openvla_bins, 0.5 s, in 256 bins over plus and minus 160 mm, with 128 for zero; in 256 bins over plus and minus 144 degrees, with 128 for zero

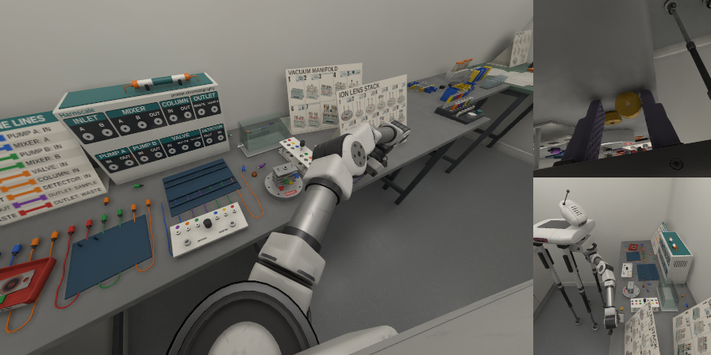R 294 12 671, -60 72 34, 41 65 -64, 38. Base. Camera 506, 0 -70 -71

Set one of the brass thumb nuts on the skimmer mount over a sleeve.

130 130 127 128 128 128 0 128 128 128
